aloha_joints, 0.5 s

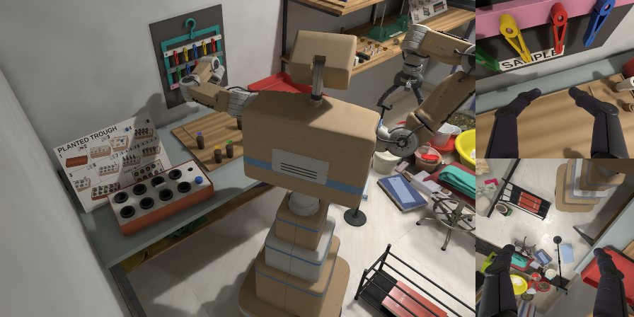R joints 154 34 -112 116 -83 52 75, 292 -251 379, 0 0 -100, 0 100 0, 126, tips 0 -74 146, 0 74 147. L joints 58 75 -51 80 -65 -35 -143, 450 676 155, 43 45 -79, 73 -69 0, 45, tips 0 31 146, 0 -30 147. Torso joints 512. Base. Camera -948 -227 1127, 66 36 -66, 44 -90 -5
[1.020, 1.318, -0.896, 1.395, -1.137, -0.617, -2.496, 0.36, 0.000, 0.031, 0.146, 0.000, -0.030, 0.147, 2.691, 0.588, -1.956, 2.029, -1.455, 0.915, 1.313, 1.00, 0.000, -0.074, 0.146, 0.000, 0.074, 0.147, 0.512, 0.000, 0.000, 0.000]

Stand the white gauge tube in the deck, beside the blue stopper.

[1.182, 1.002, -0.952, 1.056, -1.046, -0.604, -2.848, 0.36, 0.000, 0.031, 0.146, 0.000, -0.031, 0.147, 2.691, 0.589, -1.955, 2.031, -1.454, 0.916, 1.315, 1.00, 0.000, -0.074, 0.146, 0.000, 0.074, 0.147, 0.512, 0.000, 0.000, 0.000]
